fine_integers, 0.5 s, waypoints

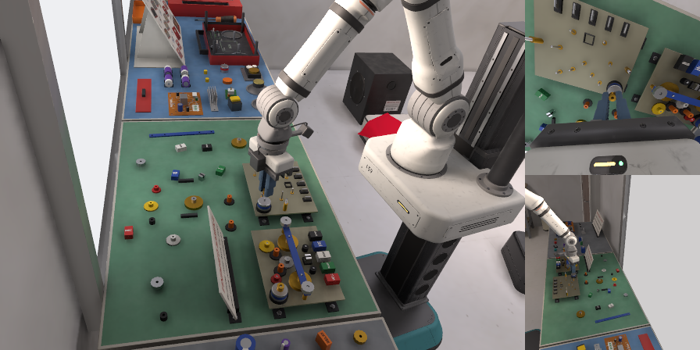R 504 -1 85, -1 0 -100, -21 98 0, 12. Base. Camera 852 659 730, -35 -69 -63, -92 37 10
50368,-144,8458,3295,-31141,-17,1197,0,0,0

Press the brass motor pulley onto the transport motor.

50715,377,7925,3303,-31171,-75,39,-2,0,0
